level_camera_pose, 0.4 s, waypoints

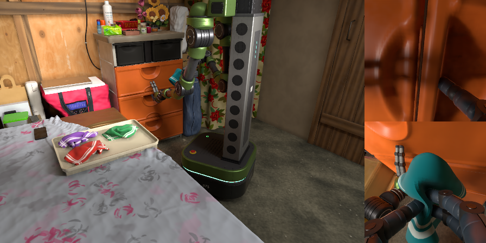R 1 485 2019, -72 68 16, 48 31 82, 2, tips 0 -9 143, 12 8 148, -12 11 146. L -260 658 2050, -53 -8 84, -4 100 7, 101, tips 0 24 146, 12 -96 134, -12 -93 137. Base. Camera 1192, 0 41 91, 100 0 0
R500621755428568516548531582002t500500500i500500500m500500500 L435665762447492584496600507101t500500500i500500500m500500500 B500500500

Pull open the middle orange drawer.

R500621755428568516548531582000t500523486i500476487m500481491 L435663763447492584496600507087t500491498i500503502
